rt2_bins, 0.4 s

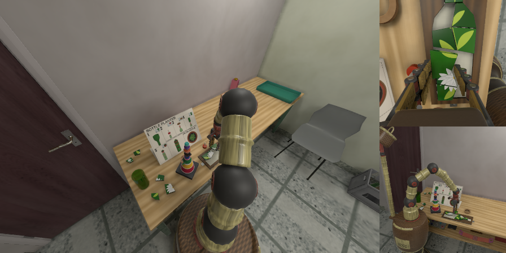R 372 -403 74, 0 0 -100, -100 2 0, 46. Base. Camera 39 132 891, 54 -46 -70, -64 -77 0

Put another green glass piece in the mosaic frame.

0 127 129 115 128 128 128 174 128 128 128
